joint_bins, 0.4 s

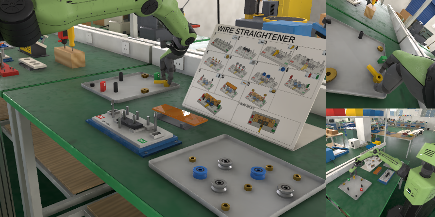R joints -50 110 59 42 99, 467 -603 32, 0 3 -100, 96 26 0, 21, tips 15 22 124, 15 72 126, 6 44 74, -10 41 66. Torso joints 566. Base. Camera -881 -400 423, 93 -13 -35, -14 -99 1

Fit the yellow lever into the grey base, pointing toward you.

127 128 128 127 128 39 128 131 129 129 123 128 128 128 128 128 128 128 128 128 128 128
